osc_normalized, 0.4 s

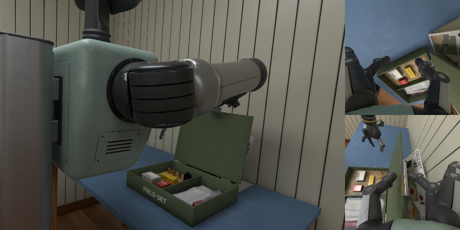R 746 135 1198, 11 83 -54, 97 1 22, 22, tips 0 -22 144, 23 99 133, 0 19 146, -23 102 129. L 606 432 1003, 1 -1 -100, 83 -55 1, 57, tips 0 38 145, 23 -102 130, 0 -36 146, -23 -102 129. Base. Camera -184 -531 1266, 69 72 -11, 73 -68 7

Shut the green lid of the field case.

[-0.225, -0.009, 0.017, -0.004, -0.086, -0.007, 1.00, 0.000, 0.108, -0.045, 0.000, -0.031, 0.024, 0.000, -0.145, -0.083, 0.000, -0.025, 0.021, 0.001, -0.002, 0.001, 0.000, 0.000, 0.000, 0.09, 0.000, 0.000, 0.000, 0.000, 0.000, 0.000, 0.000, 0.000, 0.000, 0.000, 0.000, 0.000, 0.000, 0.000, 0.000]
